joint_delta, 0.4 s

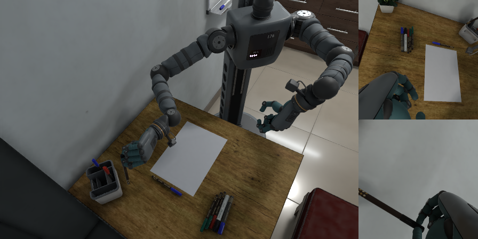R joints 23 72 -18 90 -18 -58 7, 483 -626 999, 3 -100 -7, 98 2 20, 0, tips 18 35 106, 19 54 108, 7 45 62, -10 43 55, -22 42 50. L joints 94 1 -73 54 112 -85 51, 428 -141 994, -73 -37 -57, -68 42 60, 12, tips 18 -27 107, 18 -66 108, 6 -43 74, -10 -40 66, -22 -39 59. Torso joints 624. Camera 885 -458 1656, -61 6 -79, 20 98 -8

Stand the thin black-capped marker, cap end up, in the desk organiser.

R714388431300505491287500t501511495i503488491m500500500r500500500l500500500 L500500500501500500501501t500500500i500500500m500500500r500500500l500500500
